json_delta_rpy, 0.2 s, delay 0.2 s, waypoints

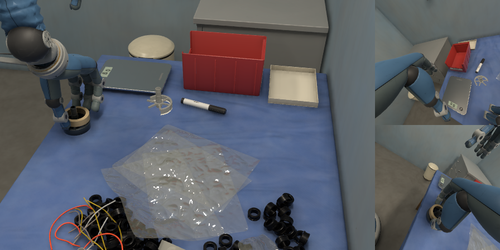R 504 -217 800, 0 0 -100, 77 64 0, 61, tips 26 32 198, 37 117 199, 7 120 199, -22 114 194. L 706 -73 1026, 0 0 -100, -100 0 0, 154, tips 26 17 196, 37 -167 198, 7 -168 200, -22 -169 194. Camera 215 -1179 1490, 45 65 -61, 82 -57 -1

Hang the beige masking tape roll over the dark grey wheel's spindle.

{"right": {"position": {"x": 0.2, "y": 0.2, "z": -10.0}, "rotation": {"roll": 0.0, "pitch": -0.3, "yaw": -0.2}, "grip": 0.30, "thumb": {"thumb_x": 0.5, "thumb_y": 3.5, "thumb_z": -0.5}, "index": {"index_x": 0.0, "index_y": -2.0, "index_z": 0.0}, "middle": {"middle_x": 0.0, "middle_y": -2.0, "middle_z": -0.5}, "ring": {"ring_x": 0.0, "ring_y": 0.4, "ring_z": 0.1}}, "left": {"position": {"x": 0.0, "y": -0.2, "z": 0.0}, "rotation": {"roll": -0.1, "pitch": -0.1, "yaw": 0.0}}}
